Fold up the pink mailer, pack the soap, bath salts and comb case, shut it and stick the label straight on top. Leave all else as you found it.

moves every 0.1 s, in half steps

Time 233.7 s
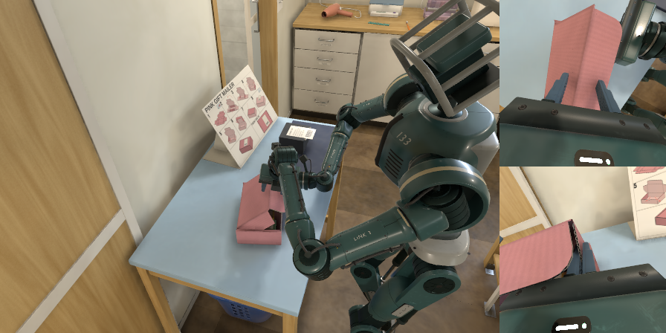C540 R493724502401502517517510598002e580697555 L501710472484592536598520491053e520681382

hold
R499508504504496489514
R501508504510490488500 L496512499
R515506501506492491500
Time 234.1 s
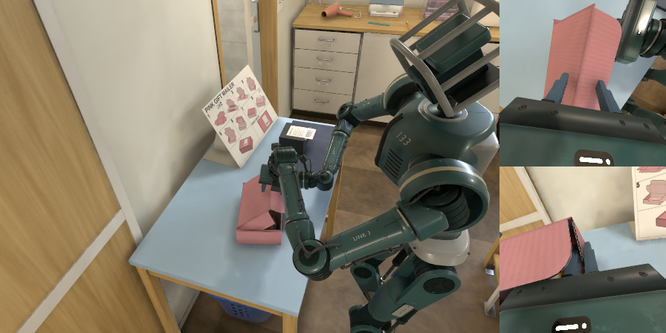C540 R493726503401505514514504599012e580696557 L501711472485592536598520491053e521682382

R533494499
R546494495
R550498496
R552498495e518498511
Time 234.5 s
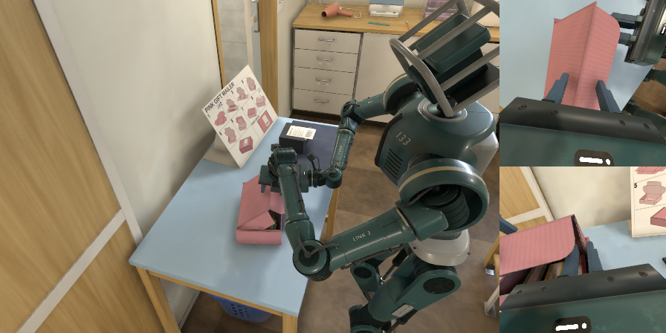C540 R502725502401507512513504599016e585696559 L500712472484592536598520491053e521682382

R551496502
R542492534503498495500
R535490572510492488540 L500504500
R534484597525490474540 L504516501
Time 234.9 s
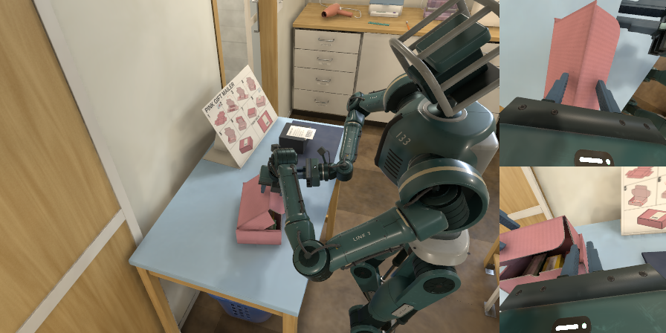C540 R512723509401511510510500600019e593689568 L500712472484592536597520491053e521682381

R540482606539490461540e572382573 L508532500500500502514
R543480610543488452540 L506540499501500504500
R545482609543488450540 L500540498500500510519
R546486607543484450538 L494530499501500524500
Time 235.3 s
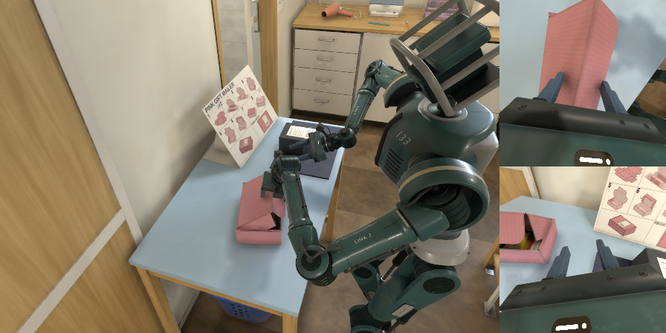C540 R521719532409540509496469595055e612663580 L501719472480591536597524491073e523685380

R546490603541478451500 L490518500503500536488
R544492593535476454500 L492510500504500540500
R542496585532474455500 L494506499502500538500
R538498578528474456500e544456487 L498506500503500536490
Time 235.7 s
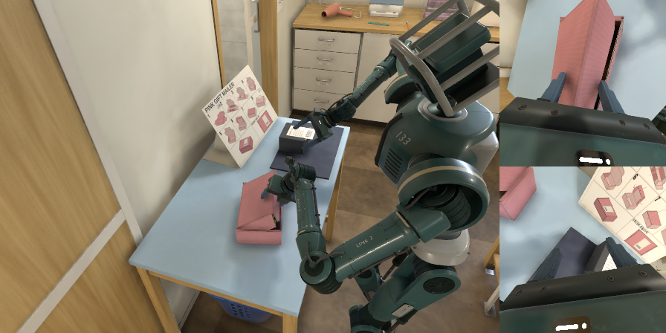C540 R531717553426566510466450580084e631647580 L500722472456581538586550492061e525688377

R537500572526470458500e523454491 L500508500502500530487e507508494
R538502568524468456500e507456494 L508512500503500524500e511518496
R536504564521466455500e493466497 L512514500502500520492
R535504562521460451500 L516516499501500514500
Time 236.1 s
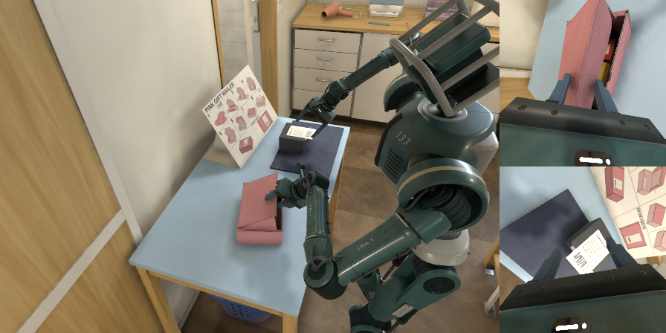C540 R539716569448585509434453559084e633638578 L501724472441570539574567494043e528692376

R534508556521456451500 L516516499501500504492
R524508538514464460500 L518512500500500488500
R516508519509476474500 L518510498497500474525
R508504509503488487500 L516508499498500468500
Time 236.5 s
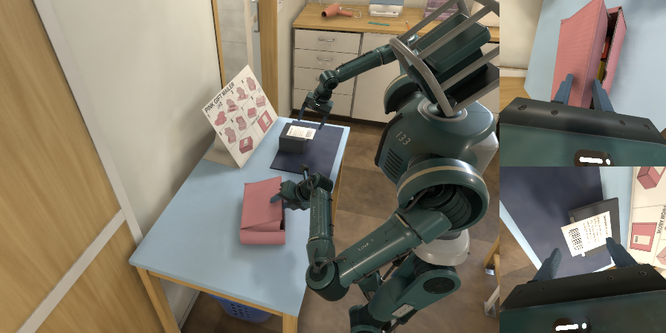C540 R544718578472596509411471535084e630641580 L504726472445574539578562493040e529693376

R503502504501496496500 L516510499498500470500
R498500500 L514522499498500478500
L514536499499500486500
L512542498
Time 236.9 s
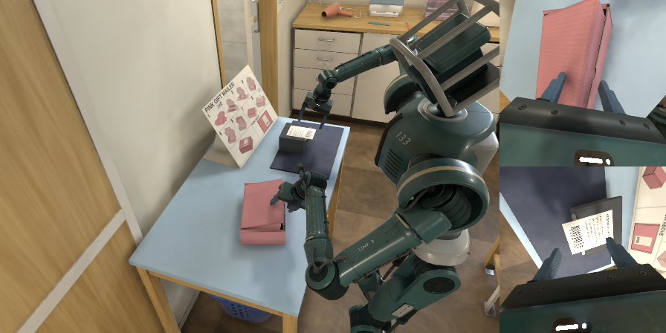C540 R545718578474596509410472533084e630642580 L508730472458583538588548493062e529694376

L508536498
L504526499
L500512500
R500500500 L498478498499496496500
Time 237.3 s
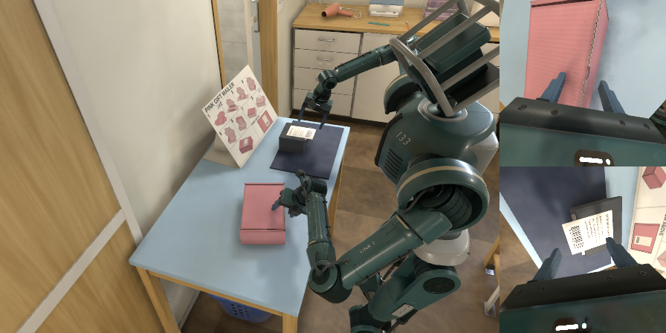C540 R544718578474596509410472533084e630642580 L508736472459583538588547493062e531696376

L493448493503490493468
L481442488508476488500
L471456477512462479500
L465474470517450474500
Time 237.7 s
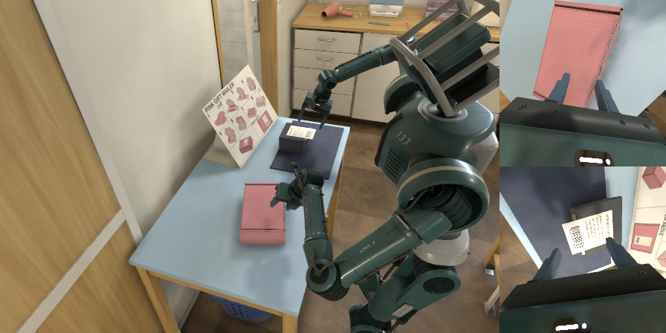C540 R545718578474596509410472533084e630642580 L505725469461585536592538510043e529693376

L460486465519442472500e506502489
L460490465518442470500
L458492466518442470500
L460494465518440470500
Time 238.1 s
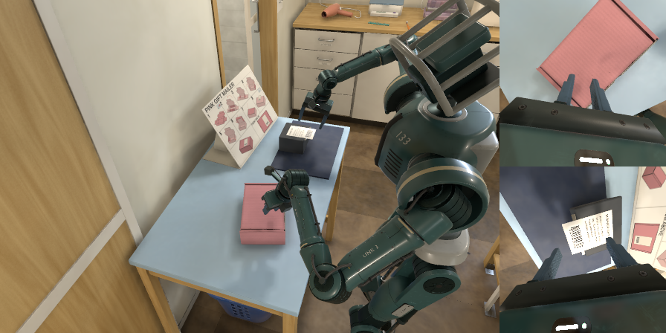C540 R545718578474596509410472533084e630642580 L496723461466589532584513553030e531694373

L460492465518440470500
L461492467518440470500
L461492467518440470500
L461492467518440470500
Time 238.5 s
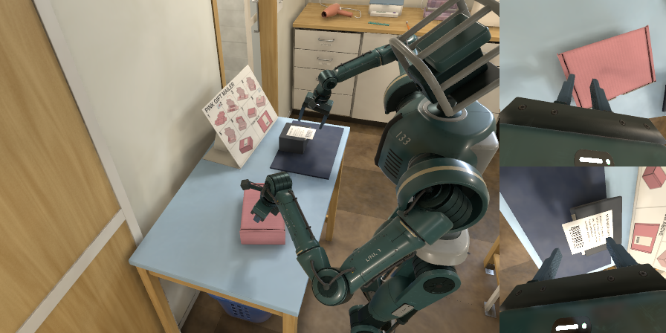C540 R545718578474596509410472533084e630642580 L487721454473591531552487585030e532696373

L461492467518442470500
L469492476516452476500
L478494482509466484500
L488498492504482491500
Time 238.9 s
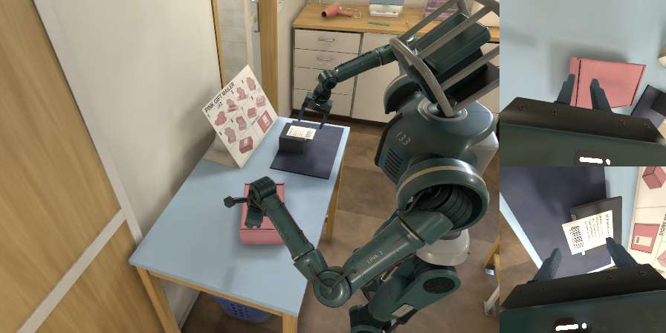C540 R544718578474596509410472533084e630642580 L481719448479592533515470594030e532697373

hold
L500500500
hold
R500502500
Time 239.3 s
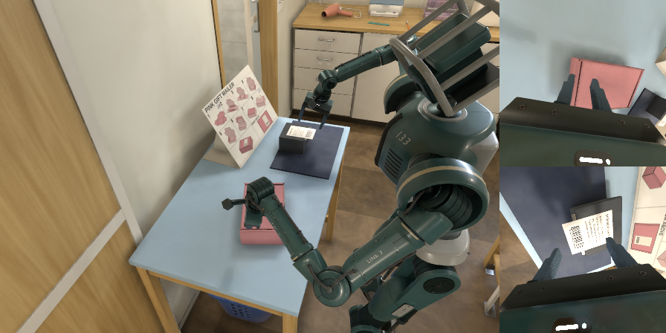C540 R545718578474596509410472533084e630642580 L480719448480592533512469594030e532697374

R496512501
R490524502
R486538501
R484546501
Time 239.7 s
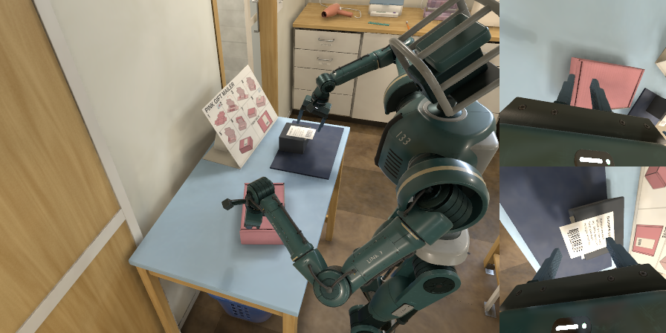C540 R543723578474596509410472533084e627645581 L480719448480592533512469594030e532697374

R486542503
R490532502
R494524501
R495520503500500500485
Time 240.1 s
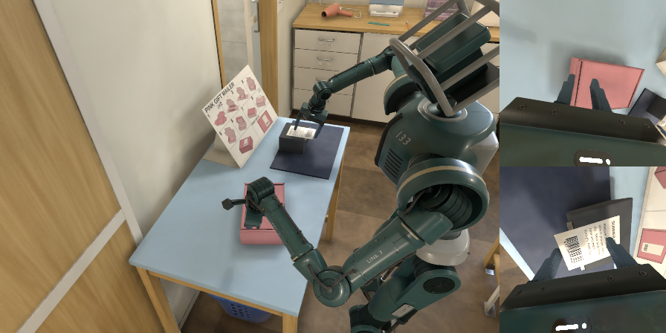C540 R540731579474596509410472533084e624651581 L480719448480592533512469594030e532697374

R498508500
R502494500
R502486500
R500484500500500502492
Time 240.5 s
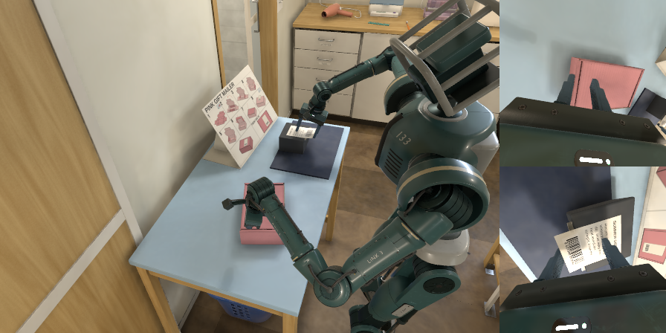C540 R541731579474596509410472533069e624651581 L480719448479592533512469594030e532697374

R502484500
R502484500500500500488
R504486499
R502488500500500500481
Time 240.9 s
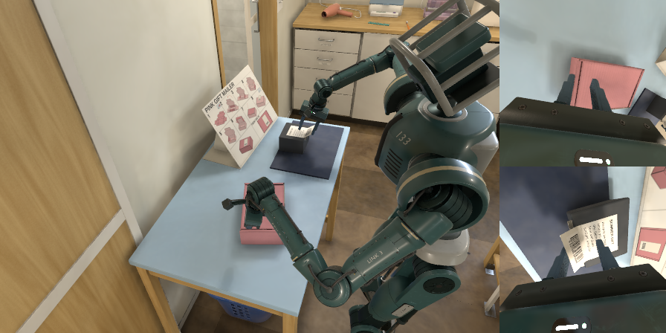C540 R541727578474596509410472533049e625648581 L480719448480592533512469594030e532697374

R504492499
R504494497500500500477
R502496500
R500496500500500500475
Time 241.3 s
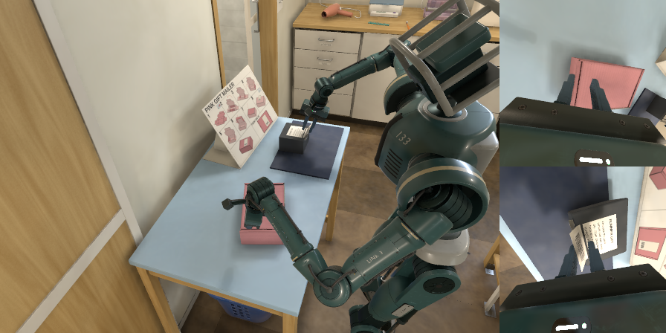C540 R542726578474596509410472533017e626647581 L480719448480592533512469594030e532697374

hold
R500500500
hold
R498500502
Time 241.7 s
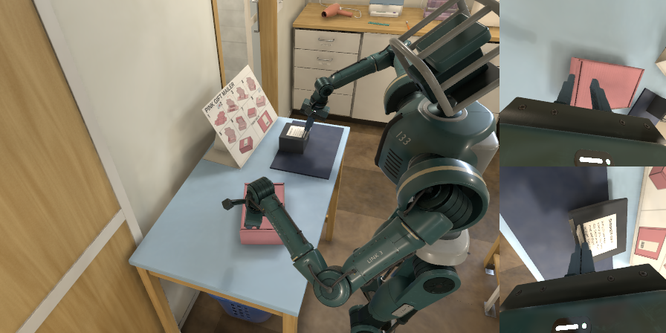C540 R542726578474596509410472533000e626647581 L480719448480592533512469594030e532697374

R493492504
R487482505
R479472508
R475464509
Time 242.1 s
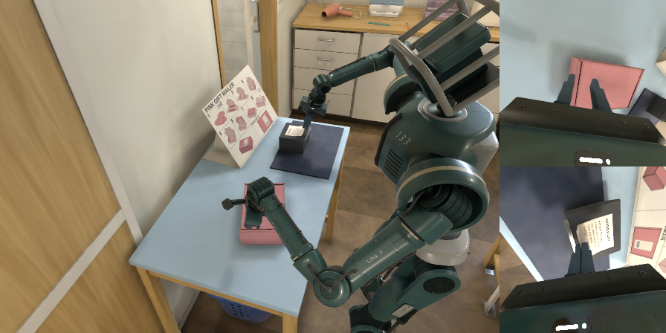C540 R539722579474596509410472533000e625648581 L480719448480592533512469594030e532697374

R471460510
R471462510
R471462510
R473460510
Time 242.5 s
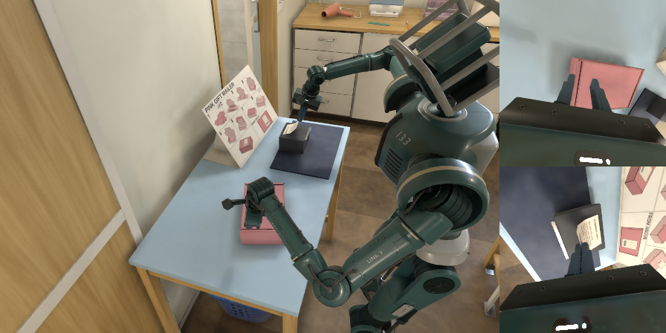C540 R533713581474596509410472533000e622652581 L480719448480592533512469594030e532697374

R475454509
R477448509
R485438505
R489436494500498502500
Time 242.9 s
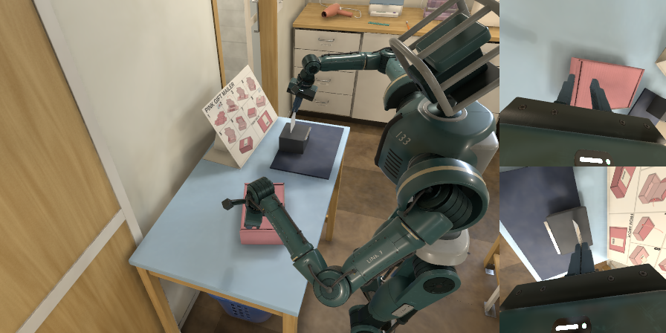C540 R529702583474596509410472533000e618655582 L480719448480592533512469594030e532697374

R482460453502496510500
R471492406504492518500
R466504384505490524500
R466506382503490524500
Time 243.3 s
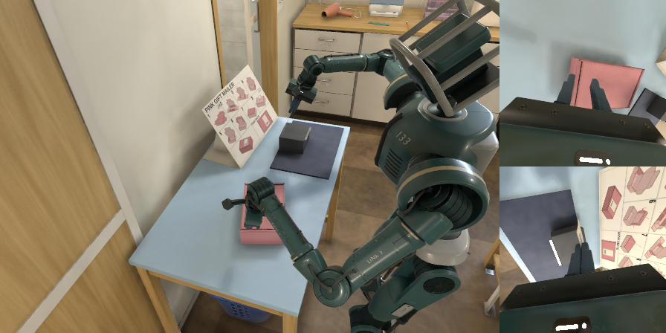C540 R523697566462592510412461528000e615657581 L480719448480592533512469594030e532697374

R466506382503492524500
R465506381503492526500
R468506382503490526500e446548487
R468504382503490524500e432554479
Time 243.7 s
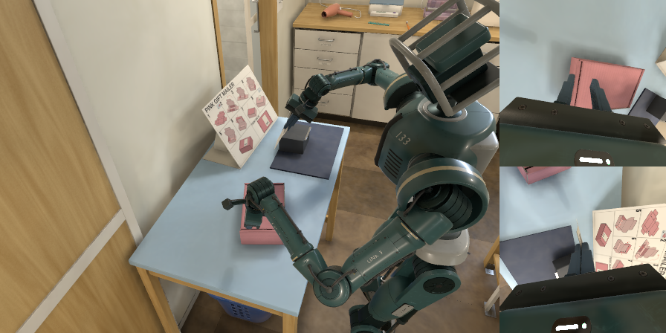C540 R516699540445583509419445521000e605666579 L480719448480592533512469594030e532697374

R466504382505492524500
R466506384505492524500
R469510386505492525500
R471518388505492525500
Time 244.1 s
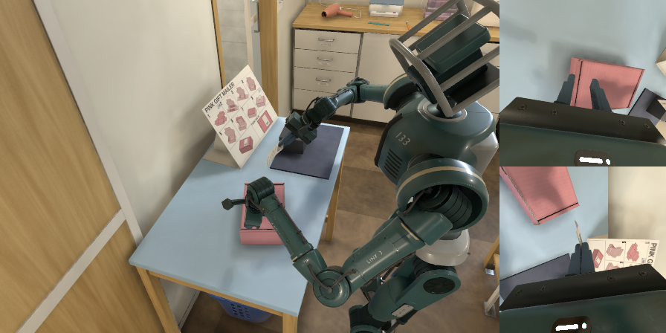C540 R509700515431572508430430514000e587681570 L480719448479592533512469594030e532697374

R470530392505492525500
R470540394508492527500
R472546402507492525500
R475548409505492525500
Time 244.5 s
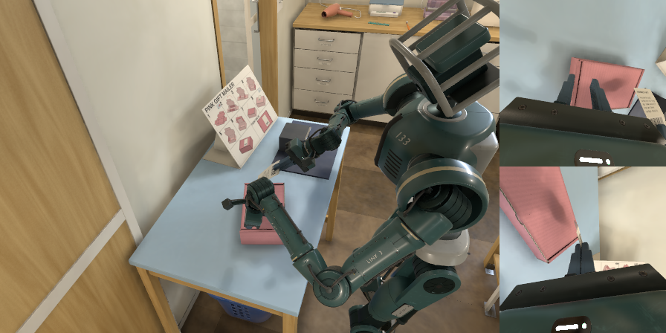C540 R502708492418557507443418507000e576695555 L480719448479592533512469594030e532697374

R482538432504494520500
R489526457504496511500
R494512483503498505500
R499504496
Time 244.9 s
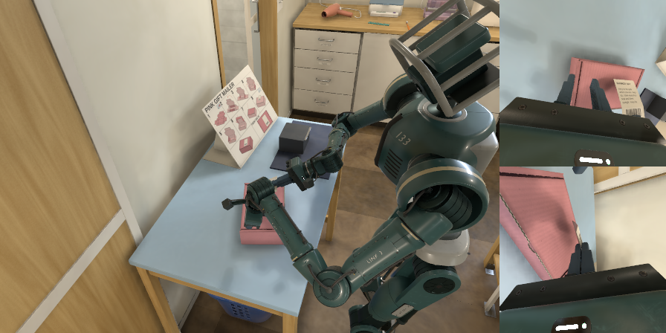C540 R500714481413548506452412503000e575701547 L480719448480592533512469594030e532697374

hold
hold
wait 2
R498500502
hold
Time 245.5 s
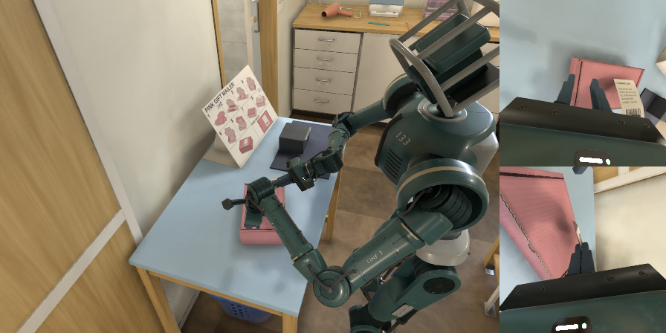C540 R500714481413548505452412503000e575701547 L480719448480592533512469594030e532697374

hold
hold
R500506502 L500500510496500499500
R500512502 L499502523489498496500
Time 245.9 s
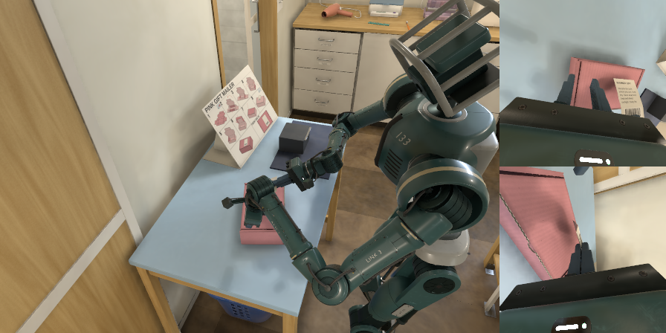C540 R500715482413548506452412502000e575701547 L480719450480593531512471595030e532697375

R502520500 L499502535484498493500
R502526500 L501502543480498492500
R502528500 L499502547478496492500
R502526500 L500502549478496492500
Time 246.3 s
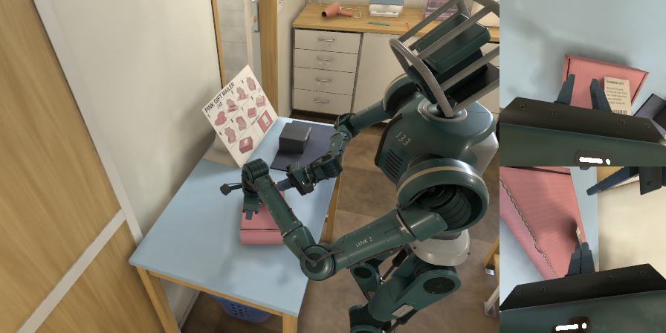C540 R500720482413548505452412502000e577703547 L480720459485598516508485599030e526693388

R502526500 L500500549476498493500
R502522500 L501502547478498492500
R502520500 L501504547485498495500
R500516500 L504510548491500498500
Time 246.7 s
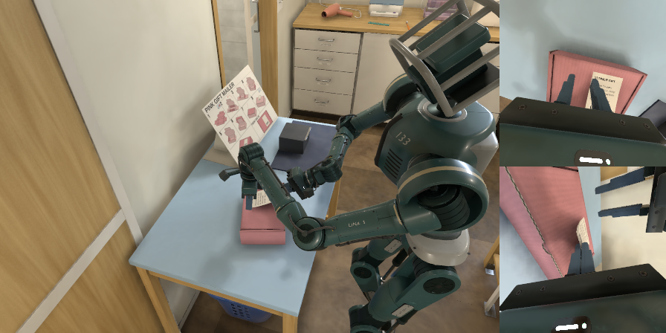C540 R500725482413548506452412502000e579704547 L480721469490599502506499600030e523686405

R502516500 L504514550
R502516500 L504516550
R502516500 L502516551
R500512500 L503518546
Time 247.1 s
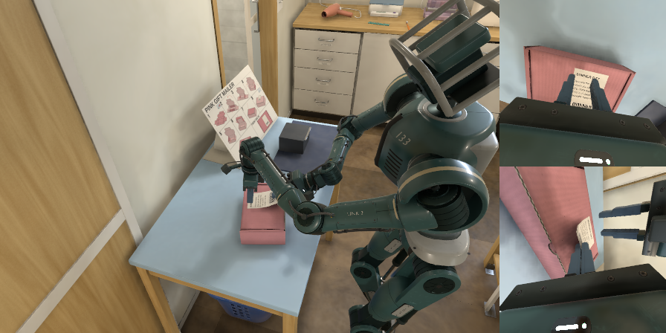C540 R500728481413548505452412502000e580705546 L480724480490600501506500600030e525683416

R500508500 L502532528
L502546510
L500544500e506510499
R500500500498500500512 L500532500e502504500
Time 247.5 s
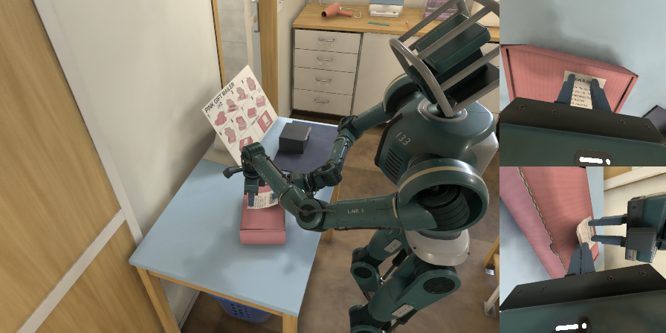C540 R500729481412548505452412503000e580705546 L481732483490600501507499600030e527684419

L500518500
hold
hold
R500500500
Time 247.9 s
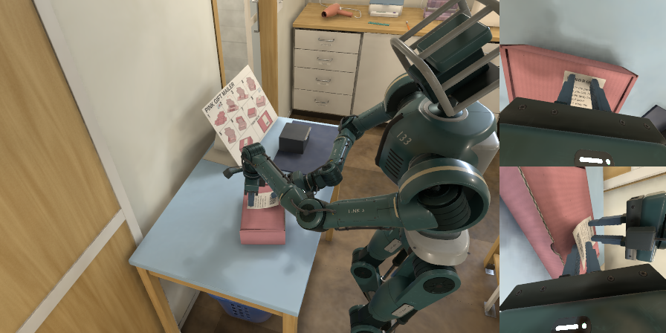C540 R501729481412548505452412503012e581705546 L481732483490599502507499600030e527684419

R512492500
R526486499e502496508
R535482501e506498509
R534478505502500498500e510498510 L500514498
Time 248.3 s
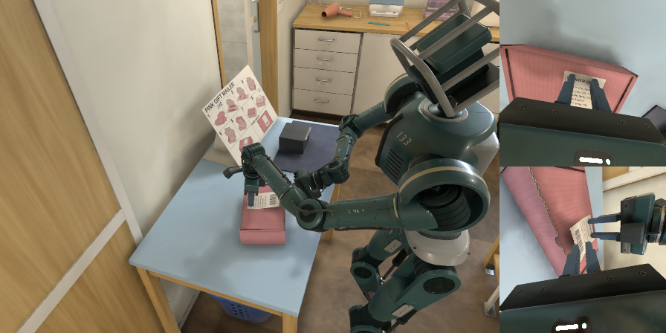C540 R507725481412548505452412503012e581705548 L481732483490599502507499600030e526684419

R518472539500500490500e511476534 L502502498498498500500
R498468578498500480500e511448563 L508486498499498504500
R489466596499500476500e515432574 L530478498499500515500
R491466596499500476500e518428570 L553480497501500524500
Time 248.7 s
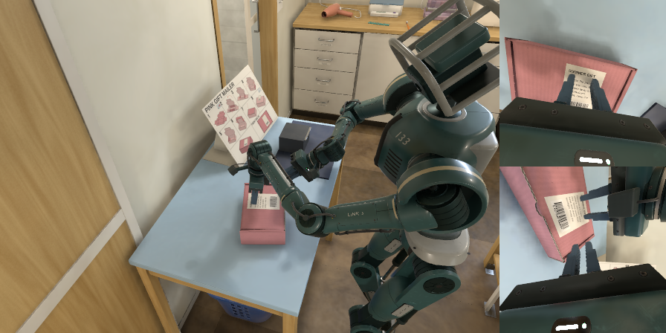C540 R507719497420560505440420503012e584696559 L485729482483599501506500600030e526686416

R491466596499500476500e523424565 L546502497502500520500
R491466594498500478500 L522520498500500508500
R491472577498500482500 L504526499
R494482552499500486540 L502520500500500500500
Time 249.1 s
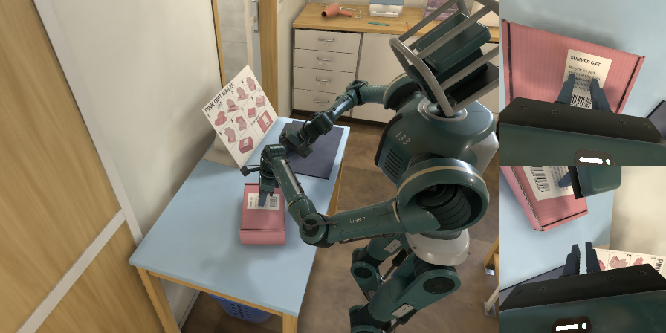C540 R505712515430571504429430504012e590681571 L490732482476597502506500600030e529692412

R497490527500500492540 L502498500
R498498509500500498540 L508484500500500502500
R500502502500502500540 L531476500500500508500
R502500500500502500540 L554480495501500514500
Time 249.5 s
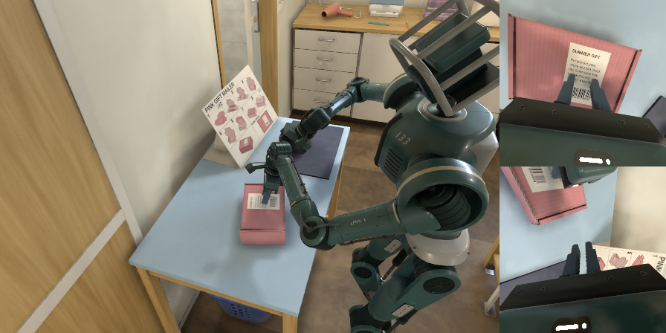C540 R505711518432573504427431505013e591678572 L495729482472596502506500600030e529693411

R502500498500500500540 L544502495500500512500
R500502500500500500540 L520522498
R498502500500500500540 L504526501
R500500500500500500534 L502518502
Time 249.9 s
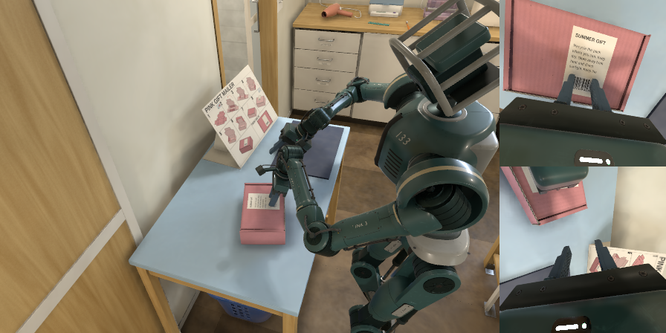C540 R505711517431573504427431505050e591678572 L499732481468595502506500600030e531697408

R500500500 L500492500
L501472494500500500540
L501458463507502505500
L503458426513502505500e490508410
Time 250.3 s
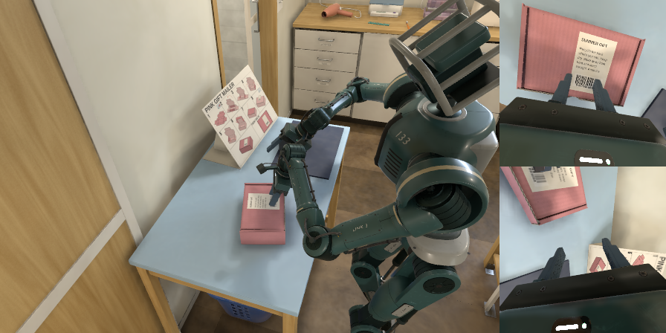C540 R505711518431573504427431505070e591678572 L500726476466594506507496600045e530696405

L505460407516502507500
L505460407516502507500
L506460409515502505500
L504460409513502505500
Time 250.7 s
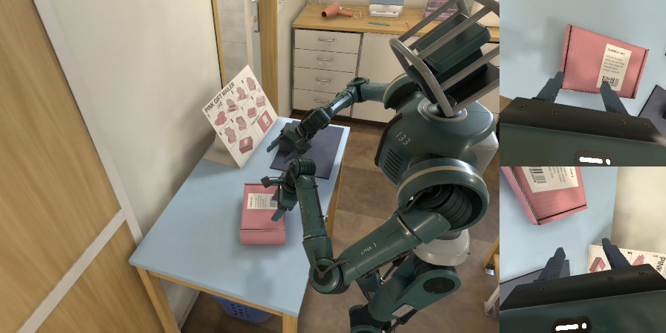C540 R505711518431573504427431505070e591678572 L501717456462591518509485598070e532698381

L503468424511502506500
L501478447509502504500
L501488473
L500496492
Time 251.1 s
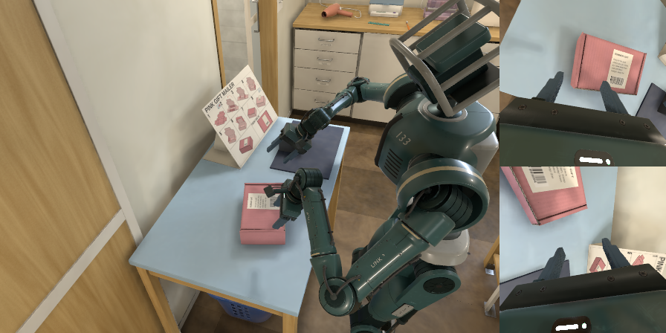C540 R505711518431573504427431505070e591678572 L502713446460589523511480597070e535698367

R500500500
hold
hold
hold
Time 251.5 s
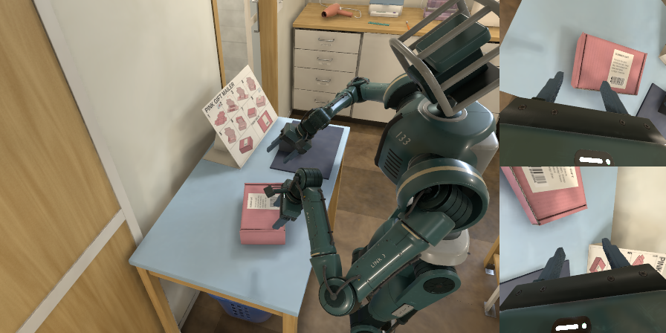C540 R505711518431573504427431505070e591678572 L502713446460589523511480597070e535698367

hold
hold
hold
hold
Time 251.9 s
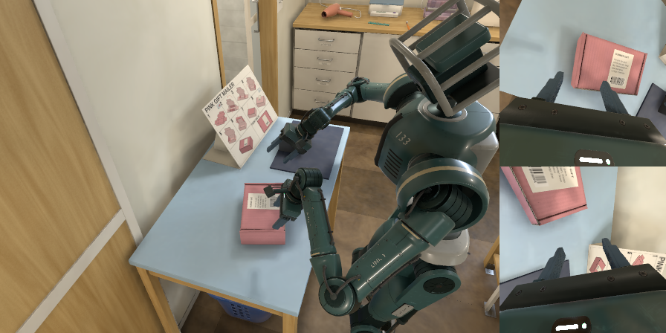C540 R505711517431573504427431505070e591678572 L502713446460589523511480597070e535698367

done
